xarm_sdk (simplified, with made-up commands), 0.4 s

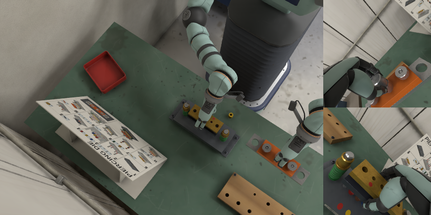R 605 62 98, 0 0 -100, 100 0 0, 48, tips 13 10 105, 18 69 105, 3 70 105. L 605 332 242, 8 0 -100, -100 0 -8, 16, tips 12 -25 104, 19 -55 105, 3 -51 105. Base. Camera 957 218 1303, -23 -25 -94, -60 79 -6
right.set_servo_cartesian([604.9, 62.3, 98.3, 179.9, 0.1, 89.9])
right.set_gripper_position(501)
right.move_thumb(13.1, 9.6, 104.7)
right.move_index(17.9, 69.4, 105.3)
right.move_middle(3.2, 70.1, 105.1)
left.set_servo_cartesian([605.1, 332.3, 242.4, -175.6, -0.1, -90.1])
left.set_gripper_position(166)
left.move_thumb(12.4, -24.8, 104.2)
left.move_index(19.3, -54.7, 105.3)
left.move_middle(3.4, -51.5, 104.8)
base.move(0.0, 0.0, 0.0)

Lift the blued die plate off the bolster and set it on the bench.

right.set_servo_cartesian([598.9, 61.7, 103.3, 179.8, 0.1, 89.8])
right.set_gripper_position(345)
right.move_thumb(16.3, 50.3, 90.7)
right.move_index(17.1, 41.0, 98.2)
right.move_middle(3.4, 54.7, 101.2)
left.set_servo_cartesian([602.8, 331.5, 250.1, -175.5, -0.1, -90.1])
left.set_gripper_position(6)
left.move_thumb(15.7, -50.1, 93.8)
left.move_index(17.2, -37.6, 98.7)
left.move_middle(3.9, -44.3, 101.4)
base.move(-0.1, 0.0, 0.0)
